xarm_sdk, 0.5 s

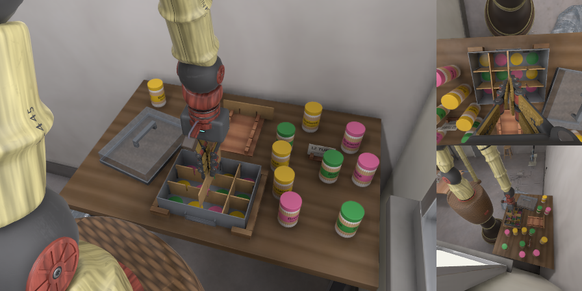R 445 145 106, 0 0 -100, -36 93 0, 2. Base. Camera 46 -237 766, 52 45 -72, 63 -78 -4
arm.set_servo_cartesian([445.2, 145.4, 106.2, 179.9, 0.1, -158.8])
arm.set_gripper_position(13)
base.move(0.0, 0.0, 0.0)

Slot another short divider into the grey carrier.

arm.set_servo_cartesian([445.3, 145.8, 73.1, 180.0, 0.2, -158.8])
arm.set_gripper_position(0)
base.move(0.2, 0.1, 0.0)
